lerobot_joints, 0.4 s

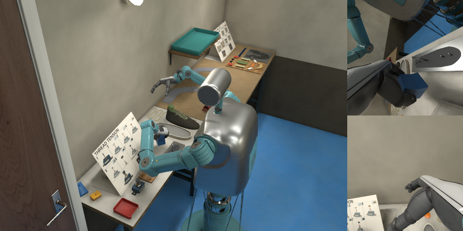R joints 45 58 -13 110 83 -65 65, 533 -254 325, 10 83 -54, 97 -20 -12, 96, tips 15 -11 123, 21 105 125, 4 105 125. L joints 62 11 -64 87 81 -67 -81, 448 -95 99, 34 -32 -88, 68 73 0, 40, tips 15 -18 124, 21 -74 125, 4 -72 126. Torso joints 296. Base. Camera -251 1302 1405, 32 -74 -59, -91 -41 2
{"right_j1.pos": 45.2, "right_j2.pos": 58.4, "right_j3.pos": -12.8, "right_j4.pos": 110.2, "right_j5.pos": 83.0, "right_j6.pos": -65.2, "right_j7.pos": 65.2, "right_grip.pos": 100, "right_thumb_x.pos": 15.3, "right_thumb_y.pos": -10.9, "right_thumb_z.pos": 123.2, "right_index_x.pos": 21.3, "right_index_y.pos": 104.6, "right_index_z.pos": 124.6, "right_middle_x.pos": 4.0, "right_middle_y.pos": 104.9, "right_middle_z.pos": 125.3, "left_j1.pos": 62.5, "left_j2.pos": 11.0, "left_j3.pos": -64.5, "left_j4.pos": 87.5, "left_j5.pos": 81.2, "left_j6.pos": -66.8, "left_j7.pos": -80.8, "left_grip.pos": 42, "left_thumb_x.pos": 15.3, "left_thumb_y.pos": -17.8, "left_thumb_z.pos": 124.3, "left_index_x.pos": 20.6, "left_index_y.pos": -73.8, "left_index_z.pos": 125.4, "left_middle_x.pos": 3.9, "left_middle_y.pos": -72.4, "left_middle_z.pos": 125.8, "t1.pos": 296.4, "forward.pos": 0.0, "left.pos": 0.0, "turn_left.pos": 0.0}

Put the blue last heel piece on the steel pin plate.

{"right_j1.pos": 50.7, "right_j2.pos": 49.5, "right_j3.pos": -22.2, "right_j4.pos": 97.8, "right_j5.pos": 82.0, "right_j6.pos": -67.2, "right_j7.pos": 44.2, "right_grip.pos": 100, "right_thumb_x.pos": 15.2, "right_thumb_y.pos": -11.2, "right_thumb_z.pos": 123.9, "right_index_x.pos": 21.2, "right_index_y.pos": 104.2, "right_index_z.pos": 125.4, "right_middle_x.pos": 4.0, "right_middle_y.pos": 105.1, "right_middle_z.pos": 125.3, "left_j1.pos": 69.0, "left_j2.pos": -2.1, "left_j3.pos": -66.3, "left_j4.pos": 65.9, "left_j5.pos": 92.6, "left_j6.pos": -74.6, "left_j7.pos": -102.8, "left_grip.pos": 26, "left_thumb_x.pos": 17.1, "left_thumb_y.pos": -44.2, "left_thumb_z.pos": 118.1, "left_index_x.pos": 20.2, "left_index_y.pos": -55.7, "left_index_z.pos": 121.3, "left_middle_x.pos": 4.2, "left_middle_y.pos": -62.6, "left_middle_z.pos": 123.1, "t1.pos": 296.8, "forward.pos": 0.0, "left.pos": 0.0, "turn_left.pos": 0.0}
